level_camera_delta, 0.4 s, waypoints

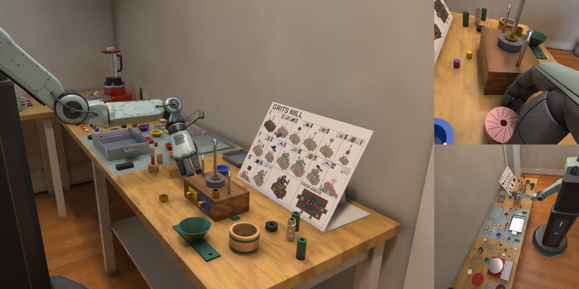R -66 519 1171, 34 94 1, 4 0 -100, 71, tips 19 11 149, 31 101 150, 8 102 150, -13 48 80. Base. Camera 1327, 0 33 94, 100 0 0

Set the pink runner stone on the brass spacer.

R500506500500500500493t500504500i500495500m500495500r500500500 B500500500
